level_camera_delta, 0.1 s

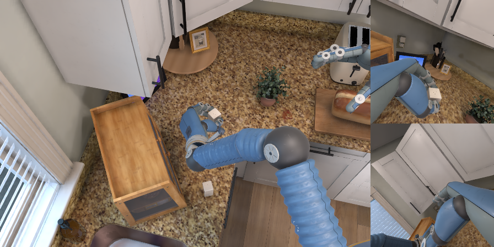R 423 930 672, -89 25 -37, -42 -15 90, 154, tips 26 -17 196, 37 167 199, 7 168 200, -22 168 194. L 55 1294 777, 55 63 55, 70 1 -71, 34, tips 27 -44 198, 42 -102 200, 11 -105 199, -18 -68 90. Camera 1542, -4 87 50, 100 5 0

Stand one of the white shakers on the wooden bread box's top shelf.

R500500500500500500500 L455449473499485499485t502475493i498514496m499512496r500500500
